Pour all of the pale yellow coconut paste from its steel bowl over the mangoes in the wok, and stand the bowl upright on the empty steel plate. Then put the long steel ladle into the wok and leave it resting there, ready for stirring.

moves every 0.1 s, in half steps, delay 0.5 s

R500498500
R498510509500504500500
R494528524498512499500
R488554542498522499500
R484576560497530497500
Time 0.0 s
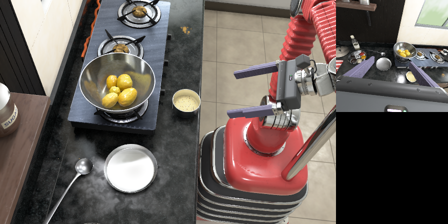C556 R551684395420556520525500597128

R482592568497534497500
R481596575495538495500
R481598575495538495500
R483598574495538495500
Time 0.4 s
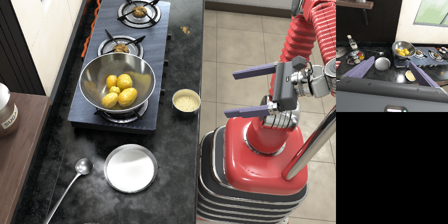C556 R550688398421557524530501596128

R483598572495538497500
R485598572495538495500
R485598572495538495500
R485596572495538495500
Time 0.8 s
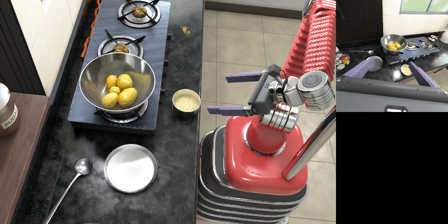C556 R546706411430559540552502586128

R484598570495538497500
R484598570495538497500
R484598568495538497500
R486596567495538495500
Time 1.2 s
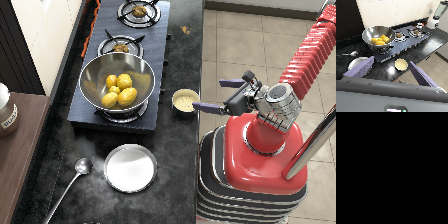C556 R543726426445563555572503569128

R486596567495536495500
R485596565495536497500
R485594563497536497500
R484592560497536497500
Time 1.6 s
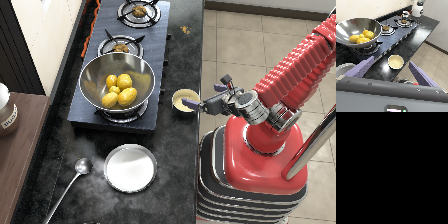C556 R539746440462566565588503547128

R486578551497530497500
R489556538498522499500
R493532522498512500500
hold
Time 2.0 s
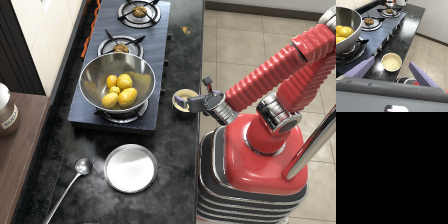C556 R536766453482569570597502523128

hold
hold
hold
hold
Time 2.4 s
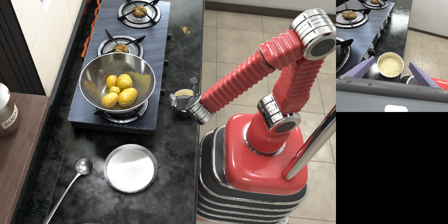C556 R534781463498570571600500503128

hold
hold
R500496500
hold
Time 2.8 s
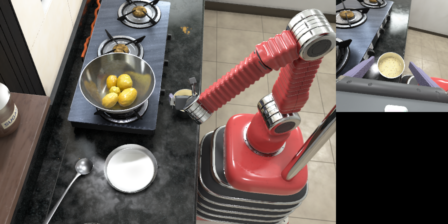C556 R533782464498571571600500503128

hold
R500500500
R499514504
R500530510
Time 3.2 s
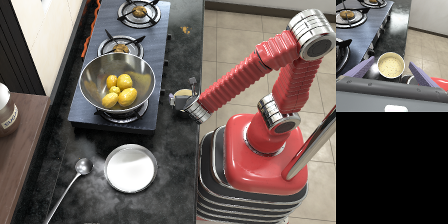C556 R533782464498571571600500503128

R501542514
R501544514
R501544514
R501538512
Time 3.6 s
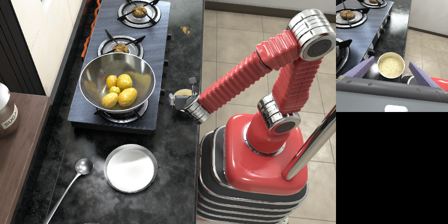C556 R533782464498571571600500503128

R500532510
R502526508
R501516504
R500504502
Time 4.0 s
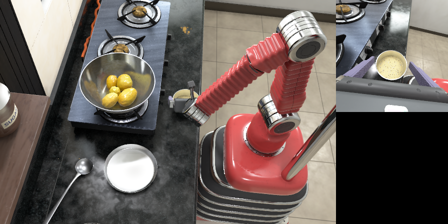C556 R533790466498570571600500503128

hold
R500498500498500500470
R500498500
hold
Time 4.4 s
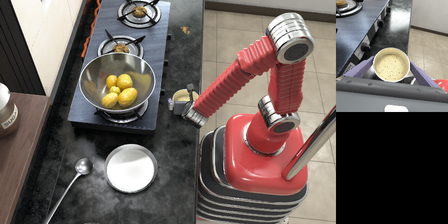C556 R533797468498570571600500503128

hold
hold
hold
hold
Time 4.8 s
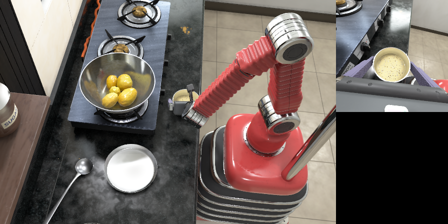C556 R533797469498571571600500503128

hold
hold
hold
R500480500
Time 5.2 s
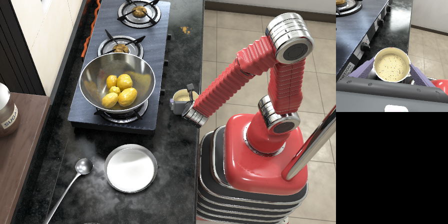C556 R533797469498571570600500503112

R500458500
R498432500502498500500
R498414500502494500500
R496396499502486500500
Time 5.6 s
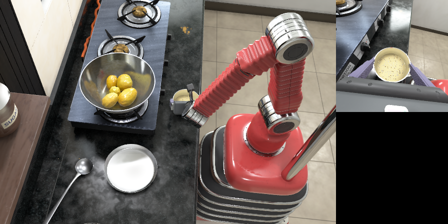C556 R533797469498571570600500503112

R494386499500478500500
R492384500500472500500
R492382500500470502500
R487382497502468501500
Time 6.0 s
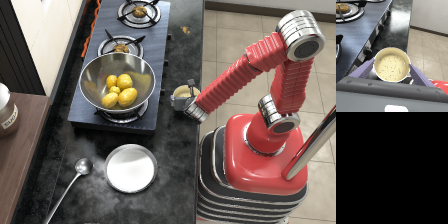C556 R533789469497571571600500504112

R478382493502468501500
R459392485502464500500
R439402476500462500500
R418426467500462500500
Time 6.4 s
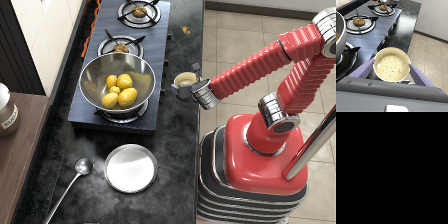C556 R532767468487571569598500520112

R401448458500462502500
R390472455500464502500
R387486451500468502500
R387498451500470502500
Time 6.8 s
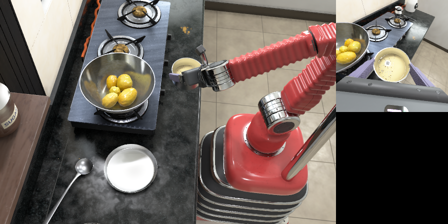C556 R526744466470571564591500542112

R387502450500470502500
R387502451500470502500
R389502451500472500500
R401502456499474502500
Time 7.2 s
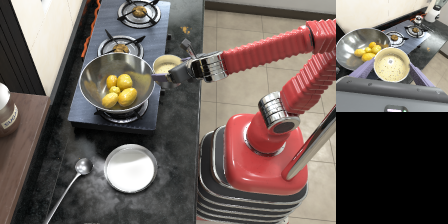C556 R507735458456571555577500563112

R414502461499478502500
R438500472499482502500
R456498480500488500500
R479496491
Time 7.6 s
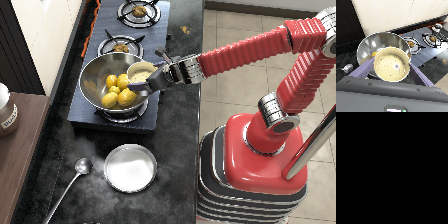C556 R484736449446571545563499577112

R493498496
hold
hold
hold
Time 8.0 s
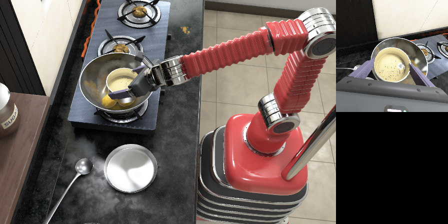C556 R469737442440571537552500586112

hold
hold
R502496501
hold
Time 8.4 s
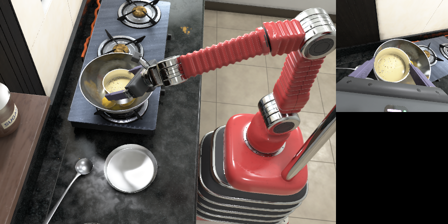C556 R467737441439571536550500586112

hold
hold
R504492499489502498500
R505488497478504495500
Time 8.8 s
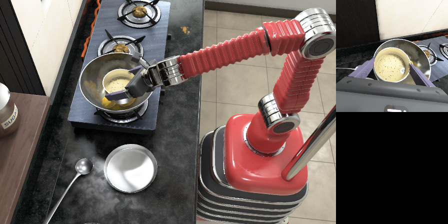C556 R467737441439571536551500586112

R505482497469508491500
R503484495466510488500
R501482494462510489500
R498484492462510489500
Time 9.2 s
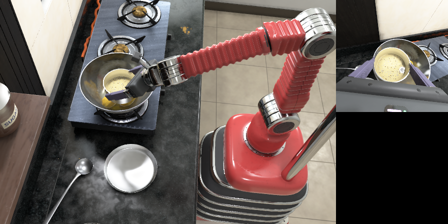C556 R467737441439571536551500586112

R497484495461510491500
R495486495461510491500
R496486499461510491500
R494486499463510491500
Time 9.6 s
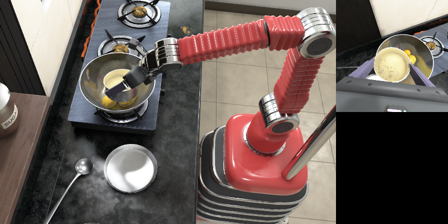C556 R468735440446581522556515582112

R494486501461510493500
R494488501462512495500
R495488503460512495500
R493490506460510495500
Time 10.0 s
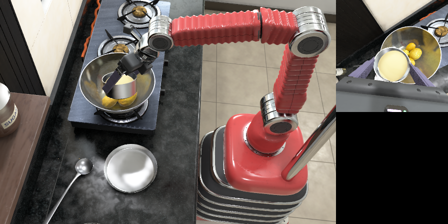C556 R467732439453588502562532571112

R494490508460510495500
R494490508462510495500
R494490508460510497500
R494492510460510497500
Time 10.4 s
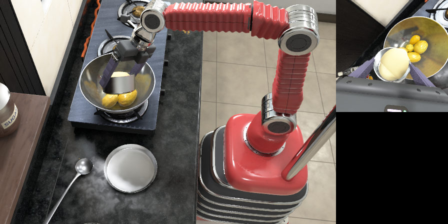C556 R466730439457588481569546556112

R497494513458510498500
R497494513460510497500
R498494515459510500500
R495494514459510502500
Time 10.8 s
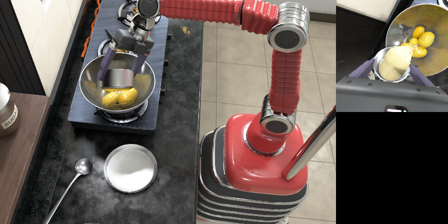C556 R464729440458581460574556537112

R496494517459510502500
R498494517461510501500
R498494517459510502500
R498494517460510504500
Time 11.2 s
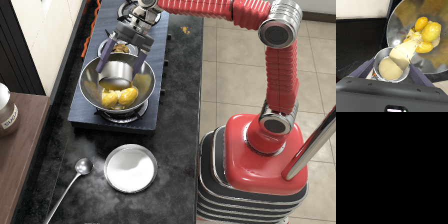C556 R464728442455568442576563515112

R498494519460510504500
R500492518460510504500
R502494518460510504500
R502494518462510505500
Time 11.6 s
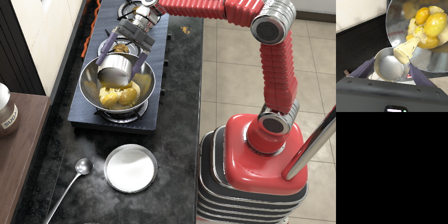C556 R463727446450549429576564492112

R502496516468508506500
R501496512476504504500
R502498508486502503500
R500496502
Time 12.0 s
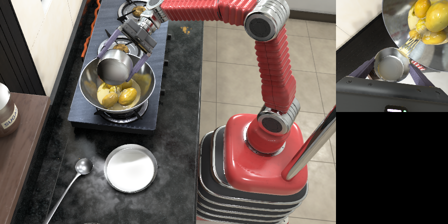C556 R462726449444527422573560469111

hold
hold
hold
hold
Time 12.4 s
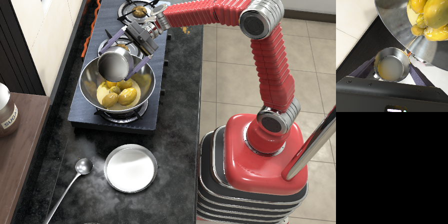C556 R463726453440509420570555454111

hold
hold
hold
hold
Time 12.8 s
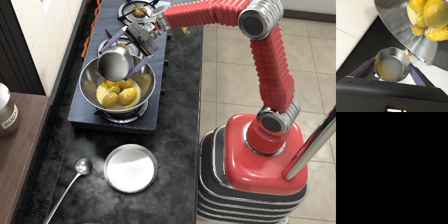C556 R463726453440508421569555453111

hold
R502498500508500500500
R502500500516498500500
R502500500525496502500
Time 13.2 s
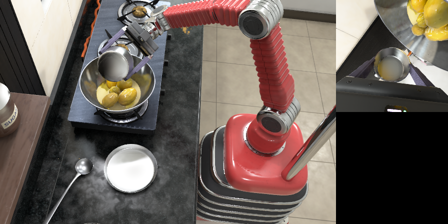C556 R463726453440508421569555453111

R502504500532494505500
R504504499538492505500
R504502499540492505500
R502502501540494505500
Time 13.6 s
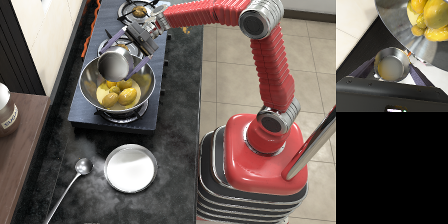C556 R463726452440511421569556455111

R502502501538494505500
R504502499538494505500
R503502497540494505500
R504502493540494505500
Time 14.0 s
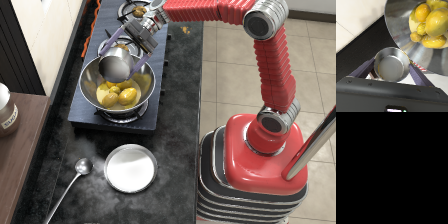C556 R463727452443527423569567472111

R505502486540492505500
R509500477540494505500
R509498469540494505500
R512496458540494505500
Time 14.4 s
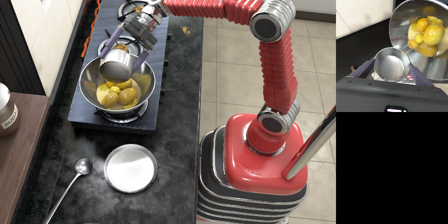C556 R464728452445545430567574494111

R513496452540492505500
R513496445538492505500
R513496443538494505500
R513496443538494505500
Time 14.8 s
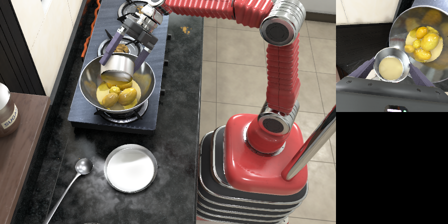C556 R465729449446562443565574518111

R515492443540492505500
R513494443540492505500
R512492441538492505500
R512494441538492505500
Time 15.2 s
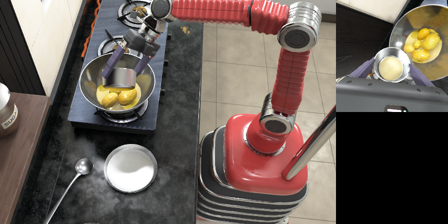C556 R467729439446573459561568541111

R513494443538492505500
R513506443538492505500
R515520443538492505500
R512542441538492505500
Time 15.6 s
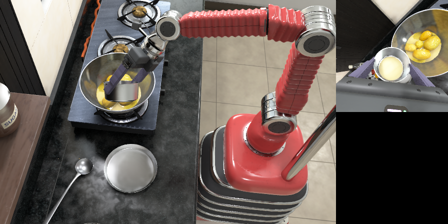C556 R469729428445580478556555561111

R512562441536492506500
R510584448534494504500
R512596456530494503500
R509606463523494503500
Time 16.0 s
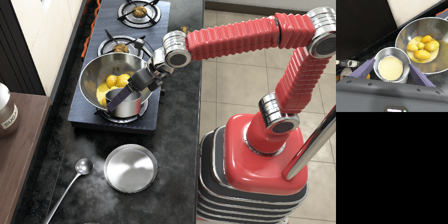C556 R472729416442582498551538577111

R508608467521496503500
R509608469519496503500
R509608471519496502500
R508604475515496501500
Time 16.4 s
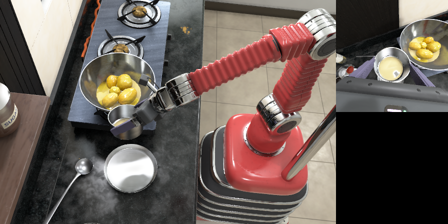C556 R474743405439578516547519586111

R504600483513498501500
R504590491
R503582495
R504566499500500500500
